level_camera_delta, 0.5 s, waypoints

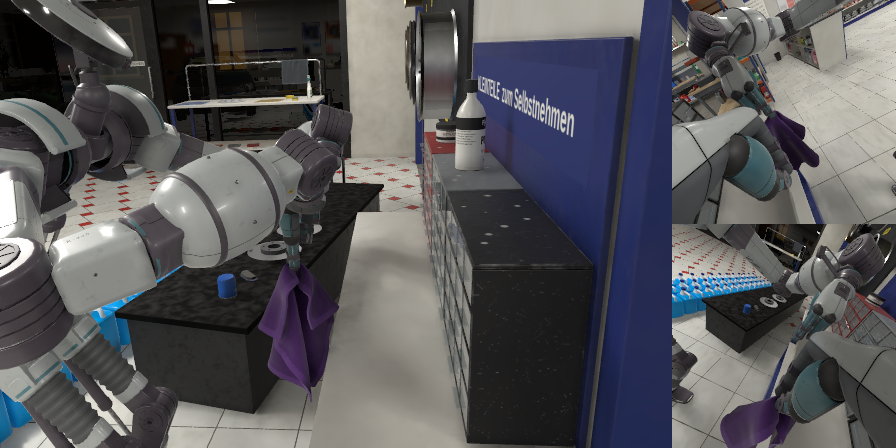R -98 380 970, -14 99 6, 11 -4 99, 0, tips 19 49 153, 28 67 156, 9 56 78. L -81 380 1147, -14 99 -3, 9 4 100, 0, tips 19 -49 152, 27 -64 155, 9 -55 85. Camera 1422, -1 31 95, 100 5 0

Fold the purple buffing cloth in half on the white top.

R500500500500500498500t505521493i501477491m500500500 L500500500500500499500t503498500i500501500m500500500
